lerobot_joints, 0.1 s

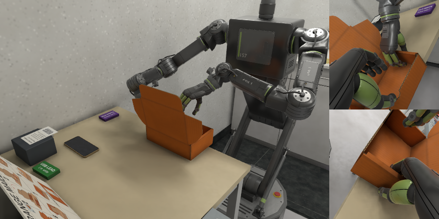R joints 46 36 -40 72 86 -83 -73, 511 -219 817, 1 0 -100, 0 100 0, 7, tips 15 48 123, 21 70 125, 4 71 125, -12 70 121, -27 70 109. L joints 60 14 -79 112 21 -73 57, 438 -108 912, 21 -14 -97, -78 58 -25, 51, tips 15 -14 124, 21 -80 125, 4 -80 125, -12 -81 122, -27 -83 109. Torso joints 415. Base. Camera 1205 486 1402, -65 -61 -44, -68 73 -2
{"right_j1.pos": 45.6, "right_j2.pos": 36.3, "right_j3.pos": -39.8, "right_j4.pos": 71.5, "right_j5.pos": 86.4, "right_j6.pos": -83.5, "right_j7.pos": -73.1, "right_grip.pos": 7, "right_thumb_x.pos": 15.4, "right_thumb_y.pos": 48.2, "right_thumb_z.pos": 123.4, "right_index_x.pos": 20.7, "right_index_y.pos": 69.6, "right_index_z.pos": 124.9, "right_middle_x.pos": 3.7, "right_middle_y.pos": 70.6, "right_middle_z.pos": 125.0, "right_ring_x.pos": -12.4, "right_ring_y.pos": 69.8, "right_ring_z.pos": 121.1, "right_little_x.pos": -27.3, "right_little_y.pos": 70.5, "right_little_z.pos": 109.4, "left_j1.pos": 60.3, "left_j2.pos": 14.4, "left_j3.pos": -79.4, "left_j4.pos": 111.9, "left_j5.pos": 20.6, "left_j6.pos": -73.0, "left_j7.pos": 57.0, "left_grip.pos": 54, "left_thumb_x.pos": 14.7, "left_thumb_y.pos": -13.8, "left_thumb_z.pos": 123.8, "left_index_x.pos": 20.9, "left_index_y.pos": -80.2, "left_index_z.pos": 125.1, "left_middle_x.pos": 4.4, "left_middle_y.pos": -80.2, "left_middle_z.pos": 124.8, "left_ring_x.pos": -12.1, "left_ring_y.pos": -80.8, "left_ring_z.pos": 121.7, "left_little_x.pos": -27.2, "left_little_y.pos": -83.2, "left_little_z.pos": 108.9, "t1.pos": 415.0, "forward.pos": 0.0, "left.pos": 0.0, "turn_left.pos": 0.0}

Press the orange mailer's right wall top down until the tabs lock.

{"right_j1.pos": 45.5, "right_j2.pos": 36.3, "right_j3.pos": -39.9, "right_j4.pos": 71.4, "right_j5.pos": 86.3, "right_j6.pos": -83.2, "right_j7.pos": -73.2, "right_grip.pos": 0, "right_thumb_x.pos": 15.6, "right_thumb_y.pos": 51.4, "right_thumb_z.pos": 121.9, "right_index_x.pos": 20.7, "right_index_y.pos": 68.6, "right_index_z.pos": 124.8, "right_middle_x.pos": 3.7, "right_middle_y.pos": 70.2, "right_middle_z.pos": 124.9, "right_ring_x.pos": -12.3, "right_ring_y.pos": 67.7, "right_ring_z.pos": 120.4, "right_little_x.pos": -27.3, "right_little_y.pos": 70.2, "right_little_z.pos": 109.3, "left_j1.pos": 56.2, "left_j2.pos": 3.1, "left_j3.pos": -83.0, "left_j4.pos": 107.3, "left_j5.pos": 4.8, "left_j6.pos": -85.6, "left_j7.pos": 69.5, "left_grip.pos": 54, "left_thumb_x.pos": 14.8, "left_thumb_y.pos": -14.1, "left_thumb_z.pos": 123.9, "left_index_x.pos": 21.2, "left_index_y.pos": -79.6, "left_index_z.pos": 125.1, "left_middle_x.pos": 4.4, "left_middle_y.pos": -80.3, "left_middle_z.pos": 124.8, "left_ring_x.pos": -12.1, "left_ring_y.pos": -80.6, "left_ring_z.pos": 121.7, "left_little_x.pos": -27.3, "left_little_y.pos": -83.2, "left_little_z.pos": 108.9, "t1.pos": 416.0, "forward.pos": 0.1, "left.pos": -0.1, "turn_left.pos": 0.0}
